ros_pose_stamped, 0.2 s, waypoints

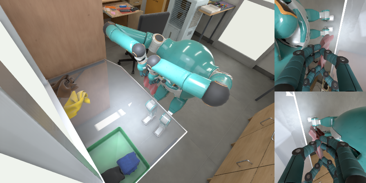R 259 -136 958, -41 10 -91, -90 10 42, 0, tips 0 -6 146, 12 6 146, -12 6 147. L 263 -55 959, -43 -4 -90, 90 -10 -42, 0, tips 0 6 145, 12 -6 147, -12 -4 147. Base. Camera 814 228 1574, -50 -38 -78, -71 69 12
right_pose: {position: {x: 0.2585, y: -0.1362, z: 0.9577}, orientation: {x: 0.648, y: -0.730, z: -0.178, w: 0.124}}
right_gripper: {position: 0.0000}
right_thumb: {thumb_x: 0.0000, thumb_y: -0.0064, thumb_z: 0.1455}
right_index: {index_x: 0.0115, index_y: 0.0065, index_z: 0.1458}
right_middle: {middle_x: -0.0115, middle_y: 0.0059, middle_z: 0.1472}
left_pose: {position: {x: 0.2633, y: -0.0547, z: 0.9588}, orientation: {x: -0.722, y: -0.656, z: 0.176, w: 0.133}}
left_gripper: {position: 0.0000}
left_thumb: {thumb_x: 0.0000, thumb_y: 0.0064, thumb_z: 0.1454}
left_index: {index_x: 0.0115, index_y: -0.0056, index_z: 0.1468}
left_middle: {middle_x: -0.0115, middle_y: -0.0045, middle_z: 0.1466}
base: {forward: 0.0000, left: 0.0000, turn_left: 0.000}

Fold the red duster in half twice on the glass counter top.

right_pose: {position: {x: 0.2706, y: -0.1381, z: 0.9387}, orientation: {x: 0.646, y: -0.732, z: -0.177, w: 0.125}}
right_thumb: {thumb_x: 0.0000, thumb_y: 0.0175, thumb_z: 0.1312}
right_index: {index_x: 0.0115, index_y: -0.0091, index_z: 0.1381}
right_middle: {middle_x: -0.0115, middle_y: -0.0145, middle_z: 0.1369}
left_pose: {position: {x: 0.2743, y: -0.0535, z: 0.9398}, orientation: {x: -0.722, y: -0.656, z: 0.175, w: 0.135}}
left_thumb: {thumb_x: 0.0000, thumb_y: -0.0168, thumb_z: 0.1323}
left_index: {index_x: 0.0115, index_y: 0.0127, index_z: 0.1376}
left_middle: {middle_x: -0.0115, middle_y: 0.0131, middle_z: 0.1374}
base: {forward: 0.0000, left: 0.0001, turn_left: 0.000}
